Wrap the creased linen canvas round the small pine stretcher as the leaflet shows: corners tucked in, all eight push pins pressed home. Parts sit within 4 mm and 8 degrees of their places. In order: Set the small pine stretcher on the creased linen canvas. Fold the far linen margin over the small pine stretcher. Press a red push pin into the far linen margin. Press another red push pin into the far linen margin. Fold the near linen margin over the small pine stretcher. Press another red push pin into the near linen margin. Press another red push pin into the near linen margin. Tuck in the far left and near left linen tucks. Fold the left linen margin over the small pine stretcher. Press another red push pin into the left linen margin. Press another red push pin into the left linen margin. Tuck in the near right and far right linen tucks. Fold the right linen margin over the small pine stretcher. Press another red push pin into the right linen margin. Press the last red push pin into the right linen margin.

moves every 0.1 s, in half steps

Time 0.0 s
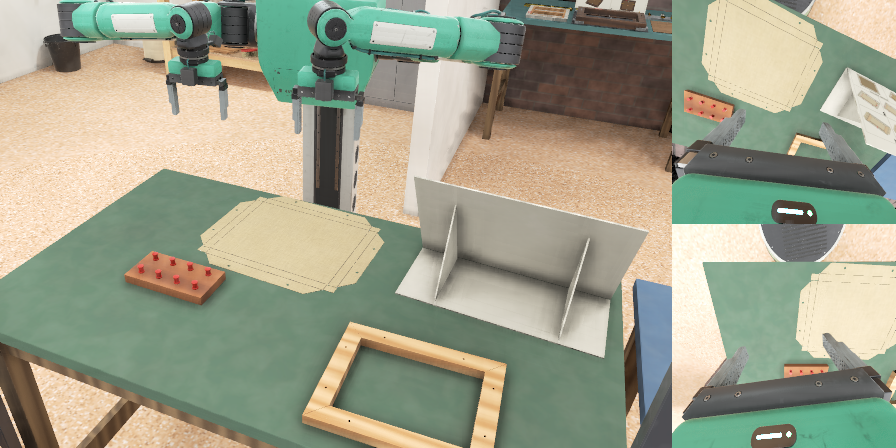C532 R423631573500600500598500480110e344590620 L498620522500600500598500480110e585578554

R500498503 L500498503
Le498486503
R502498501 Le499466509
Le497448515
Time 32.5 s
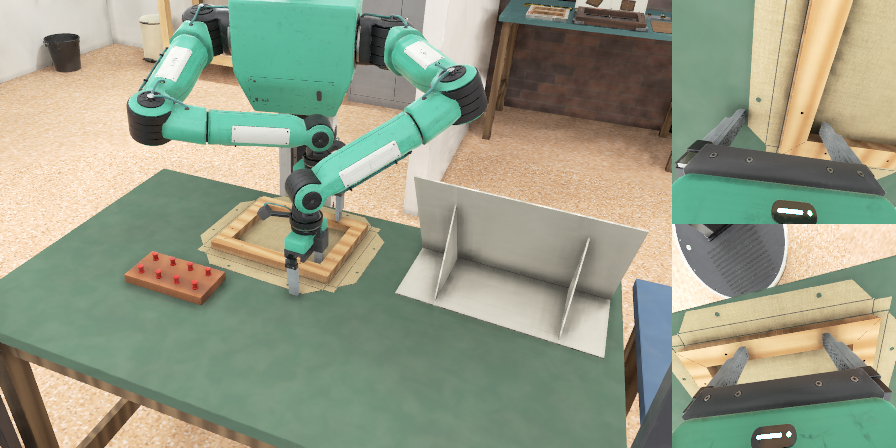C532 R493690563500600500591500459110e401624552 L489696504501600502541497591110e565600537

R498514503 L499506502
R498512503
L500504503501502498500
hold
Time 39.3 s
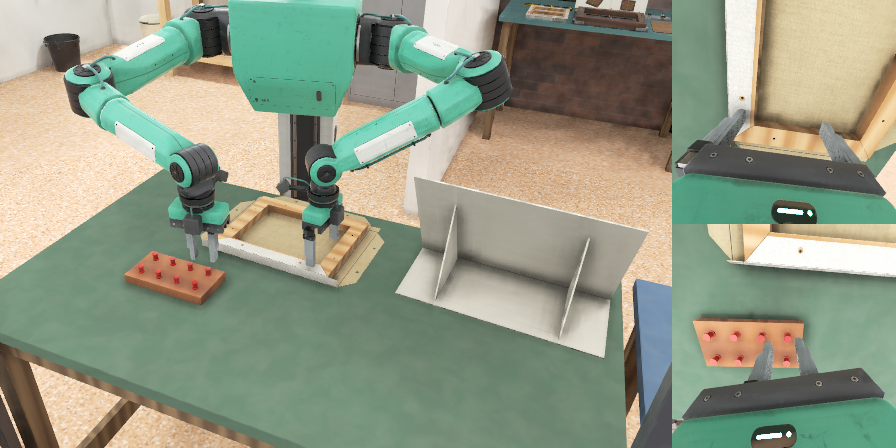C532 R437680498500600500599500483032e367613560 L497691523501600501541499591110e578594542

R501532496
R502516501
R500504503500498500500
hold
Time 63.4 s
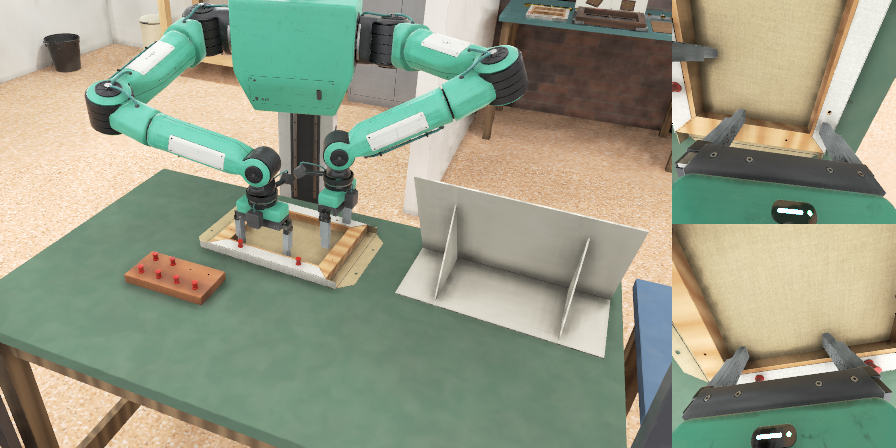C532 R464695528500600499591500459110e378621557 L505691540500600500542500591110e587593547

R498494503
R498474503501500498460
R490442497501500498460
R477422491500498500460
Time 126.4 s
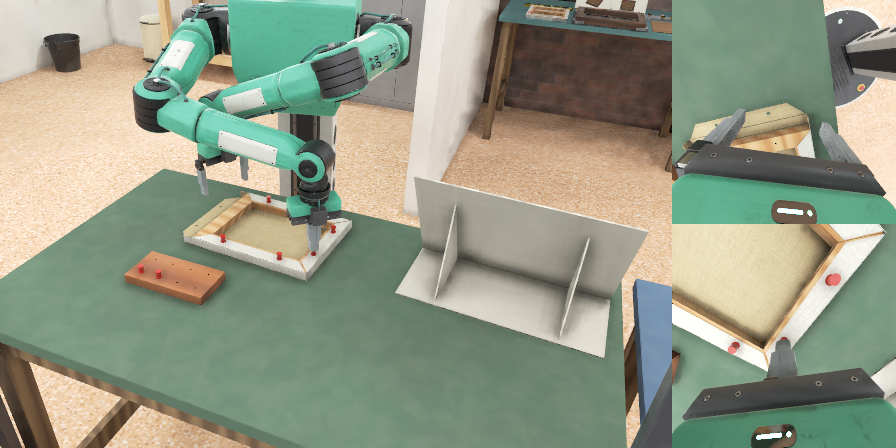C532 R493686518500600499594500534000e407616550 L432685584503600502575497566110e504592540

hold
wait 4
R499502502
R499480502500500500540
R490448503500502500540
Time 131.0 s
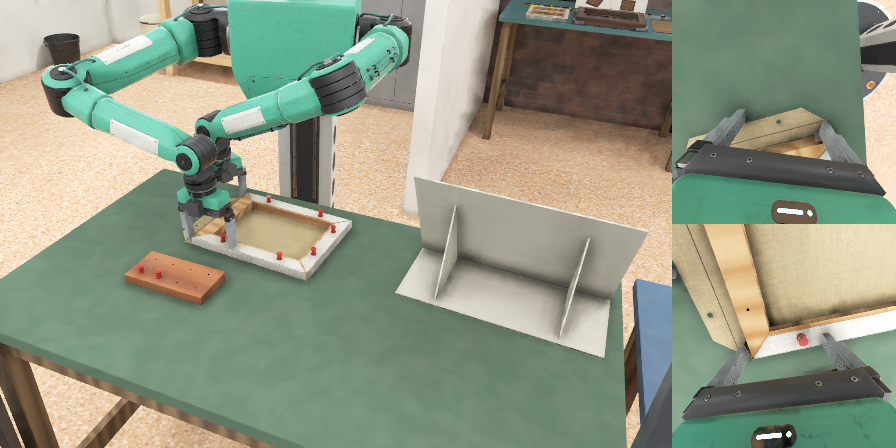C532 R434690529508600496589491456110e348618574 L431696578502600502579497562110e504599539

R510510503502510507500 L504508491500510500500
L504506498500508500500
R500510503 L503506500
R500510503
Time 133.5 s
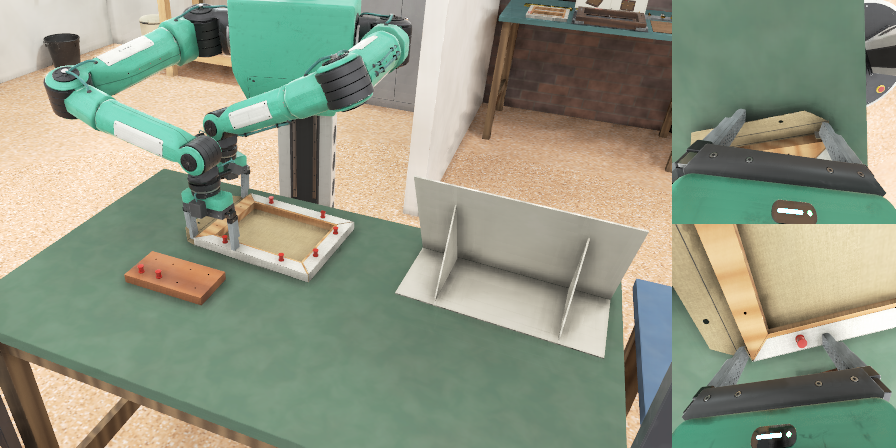C532 R436691529507600496588492454109e350619573 L433693577495600496575506566110e507596538

L507484498491490509500
L506486492494488508500e508480499
L504486488494486508500e508482499
L506488485491482509500e511488498
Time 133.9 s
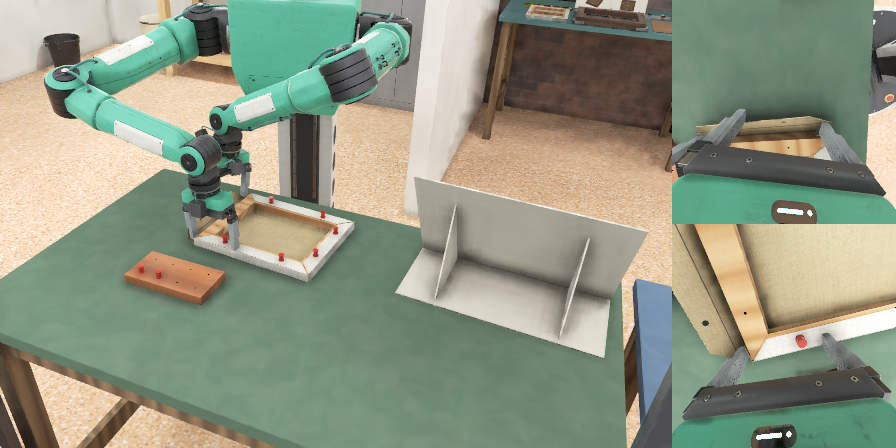C532 R436691529507600495588492454109e350619573 L433690576490599491569513571110e509592538

L509490487494480505500
L510486493504482495500
R500508503504494505500 L512482504514482488500
R497510498504482505500 L517482515521480485500
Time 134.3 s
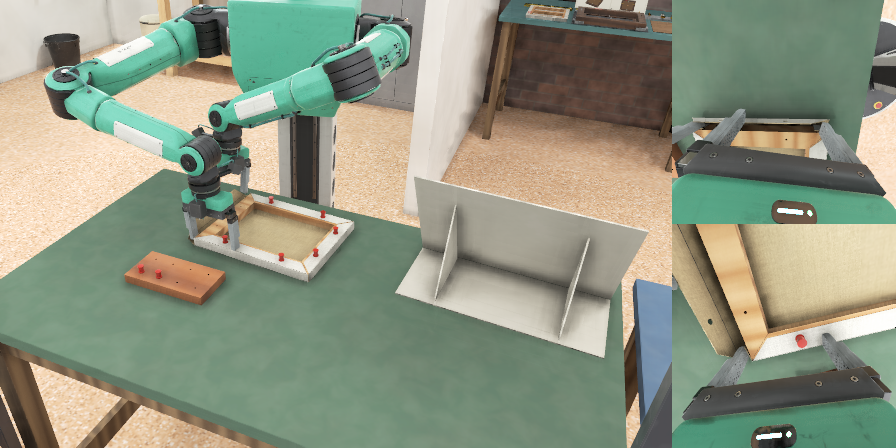C532 R436691528507600496589492456109e350619573 L435688575495600494560508580110e511591538

R494510491501470506500 L525482523521478485500
R494510488501462506500 L534486535515476489500
R494510488502464507500 L540492544509478494500
L542498548504482498500
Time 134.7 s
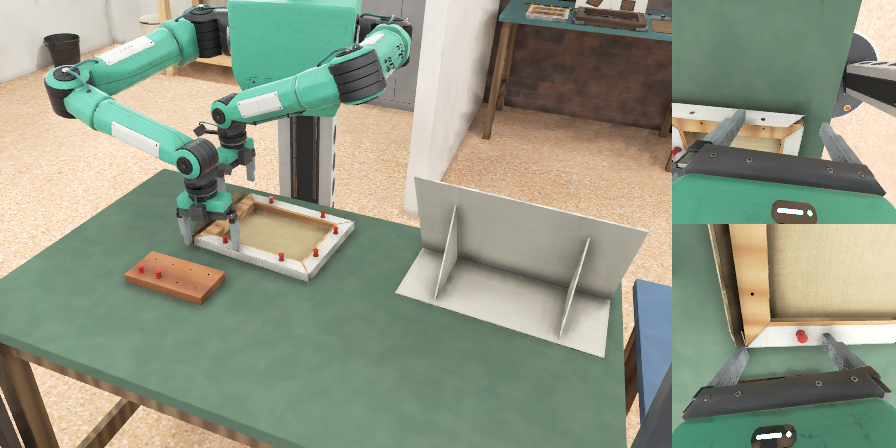C532 R435691525507600497597492478110e351618572 L442685582501600503547496588110e513592537

R497510500501492506500 L545502547503488500500
L544506545
L541510535501498498500
L530514517
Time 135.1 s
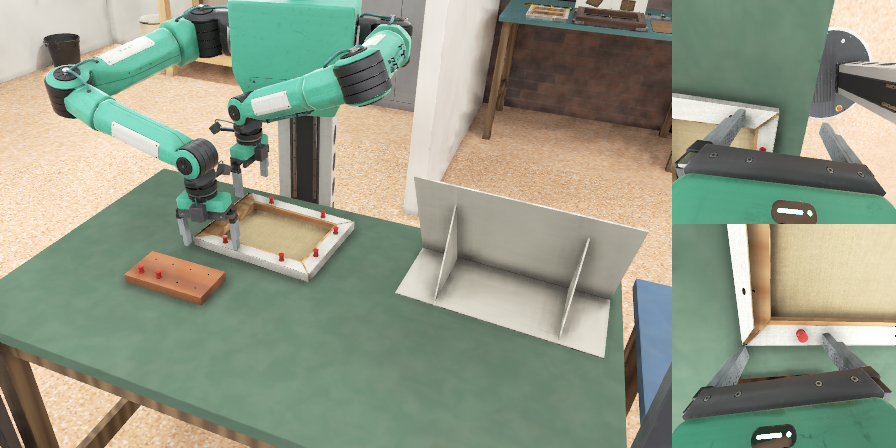C532 R435691525507600497597492479110e351618572 L450687590502600504543496590110e516592536

L519516504
L511518498503500500500
L508518499504500498500
L506514499504500498500
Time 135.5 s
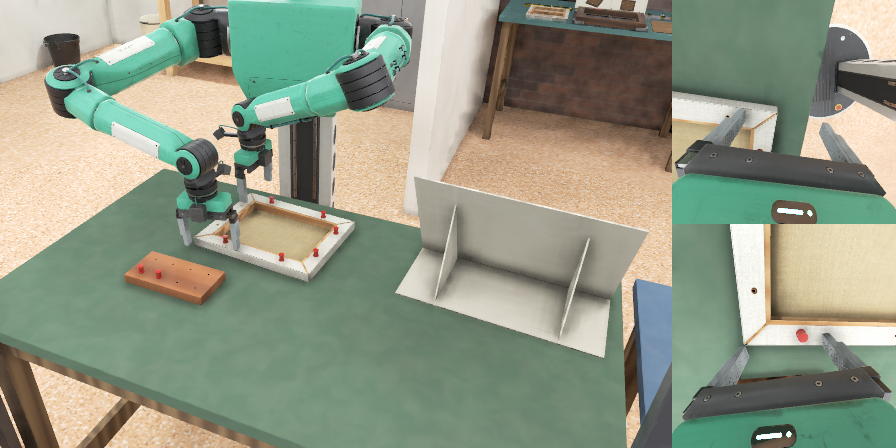C532 R435691525507600497597492479110e351618572 L452690590502600505543494590110e517595536

L504508501
L504508501
hold
hold
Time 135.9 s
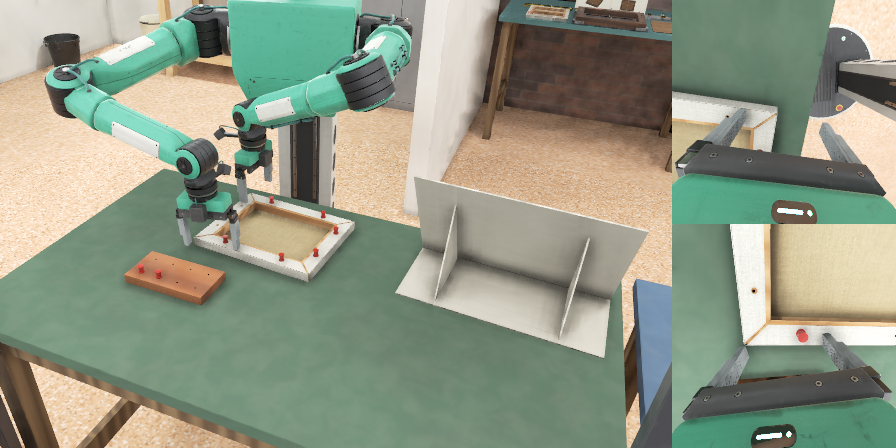C532 R435691525507600497597492479110e351618572 L452690590502600505544495590110e517595536

R498494503
R496474502504498505460
R494442495502498504460
R489424485500500503460e499456494
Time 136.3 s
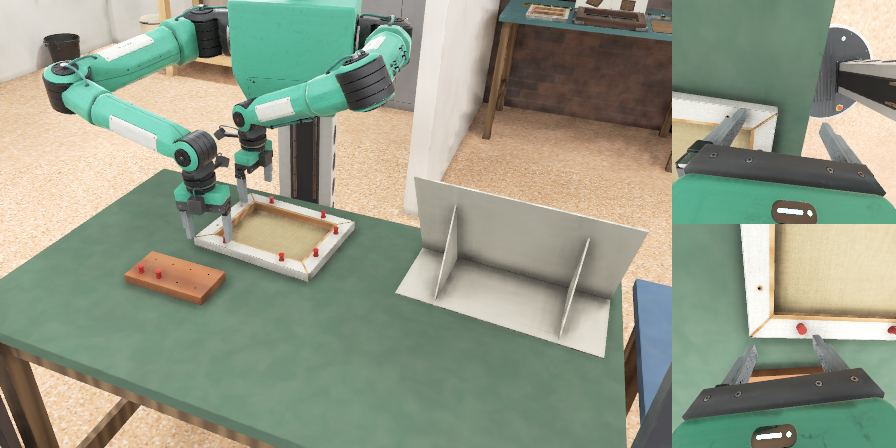C532 R434686525506600498598494479082e351615572 L452690590501600505544495590109e517595536

R472438457500500503460
R453468431502498504468
R442490416501498506500
R440496412501498506500
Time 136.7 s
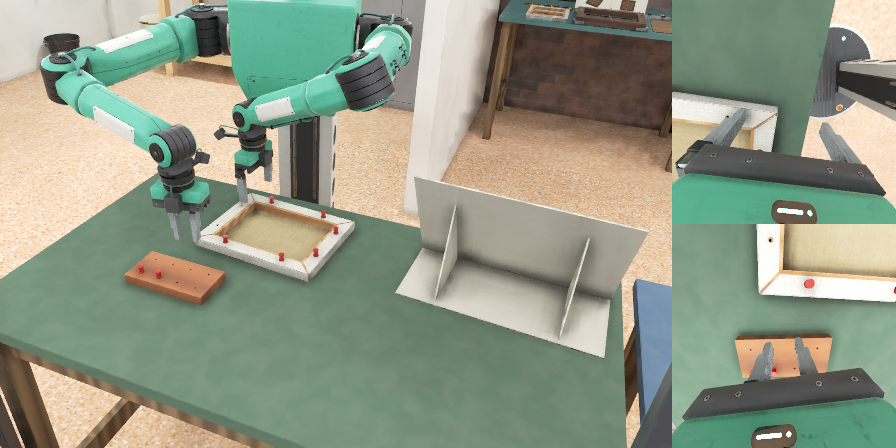C532 R424677510503600499598497480032e351610571 L452690590502600505544495590109e517595536

R440498412501498506500
R442502416501498506500
R459518441
R476532465
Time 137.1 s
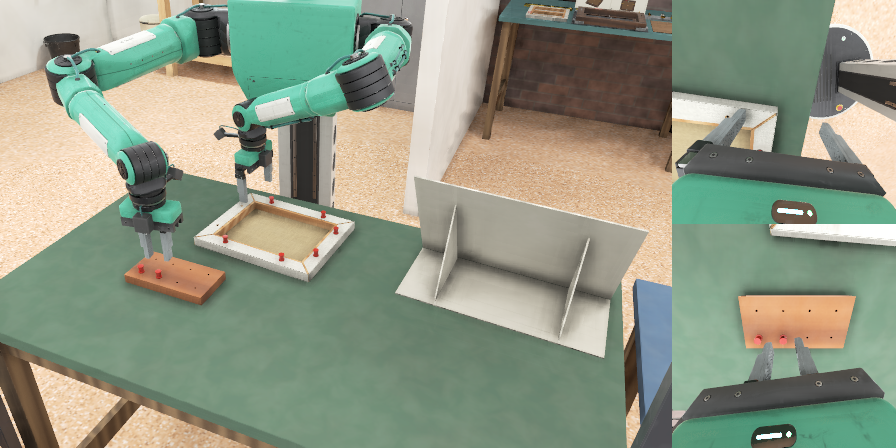C532 R413679495500600500598500481032e355610568 L452690590501600505544495590110e517595536

R492534487499498502500
R500526497
R503514502
hold
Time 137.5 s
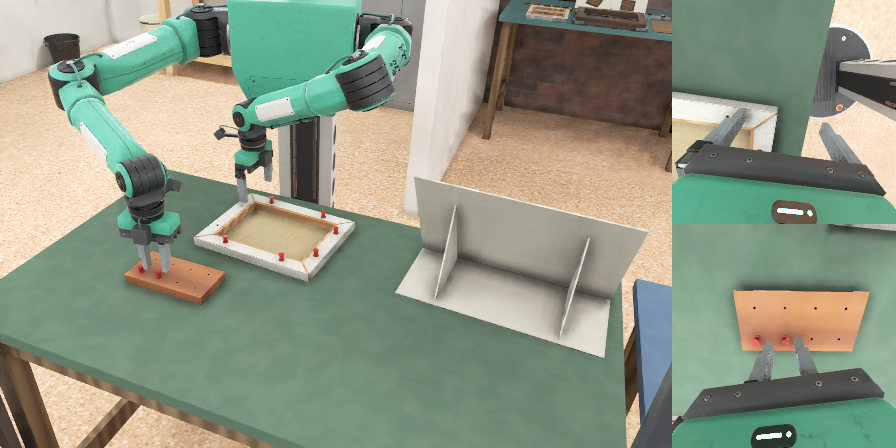C532 R413684494500600500598500482032e356613567 L452690590502600505544495590110e517595536

hold
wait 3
R502506501
R503514500
R503522500
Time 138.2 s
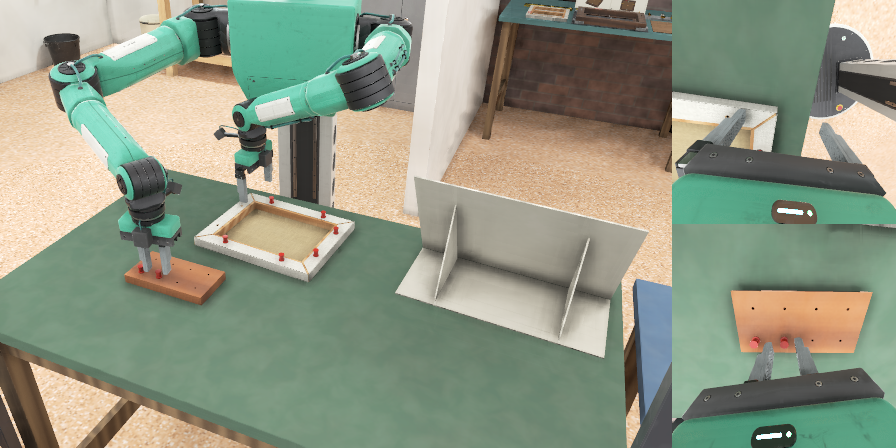C532 R413686494500600500598500482032e357614567 L452690590502600505544495590110e517595536

R502524501
R500520503
R502510501
R502502501
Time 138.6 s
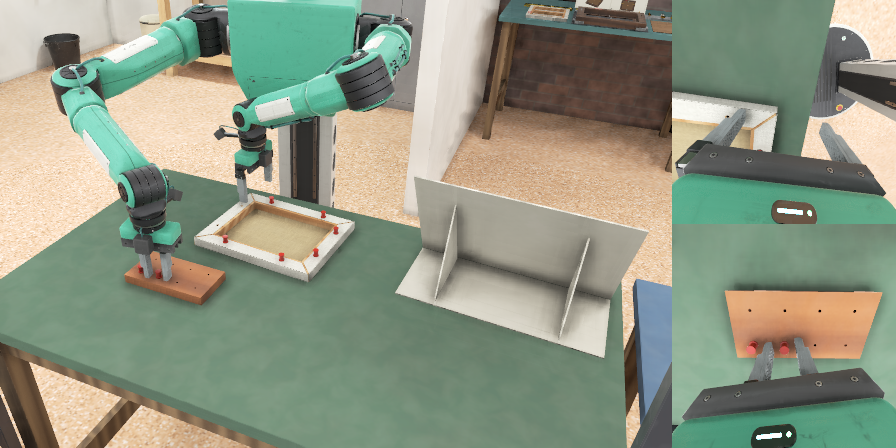C532 R413690494500600500598500482032e357616567 L452690590502600505544495590110e517595536

hold
R502498501500500500468
hold
hold
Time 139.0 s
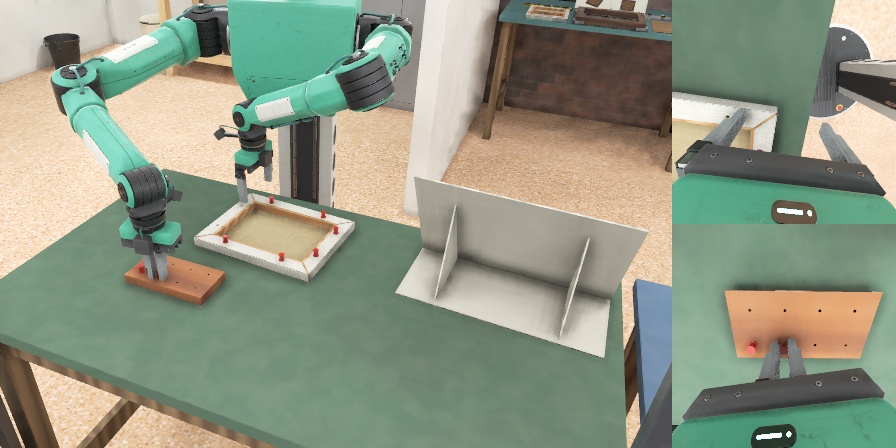C532 R413690494500600500598500482012e357616567 L452690590502600505544495590110e517595536

hold
R503496502
R503480502
R502460504
R507442518500496500500
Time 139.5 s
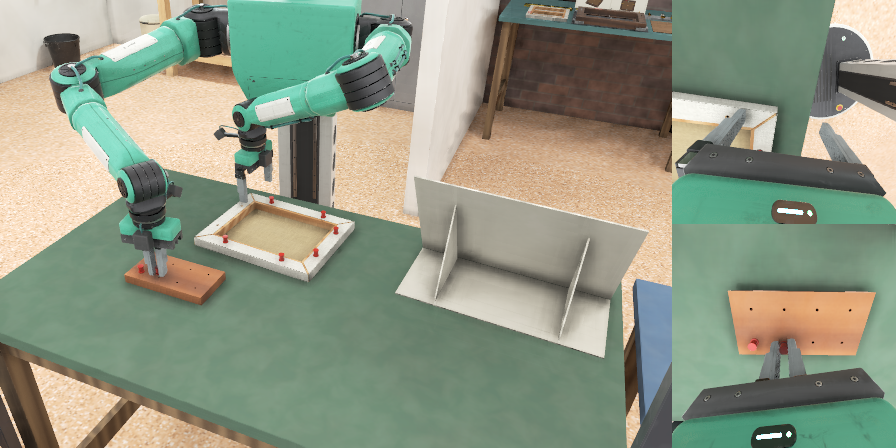C532 R413686494500600500598500482012e357614567 L452690590502600505544495590110e517595536

R517436537500490500500
R531452567500482500500
R542478592500474500500e474486518
R547492606500468500500e472490522
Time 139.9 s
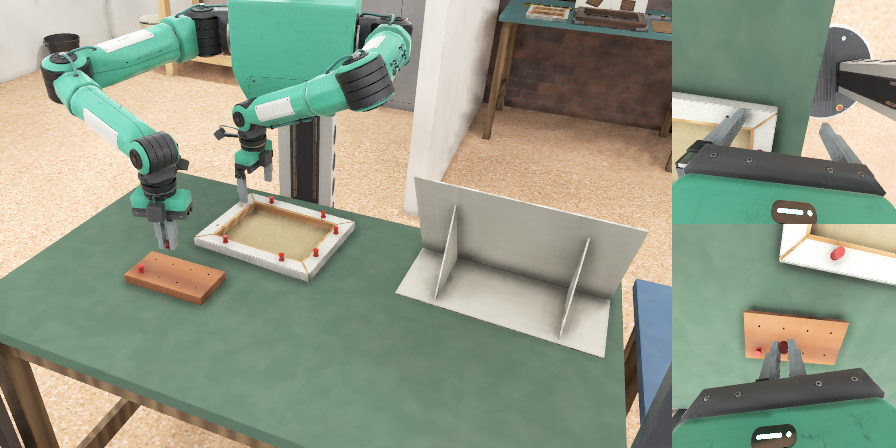C532 R417677504500600499600500491012e351609571 L452690590502600505544495590110e517595536

R547496609502468501500
R549498610503470500500
R549496610503468500500
R548498607502470501500
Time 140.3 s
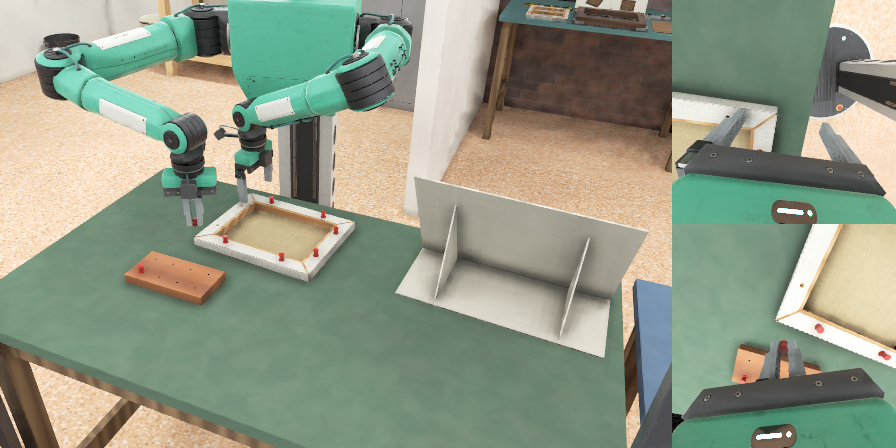C532 R427676529500600499599500516012e347608574 L452690590502600505544495590110e517595536

R546502603500472500500
R535516575501478498500
R520530547503486500500
R509536521502494501500
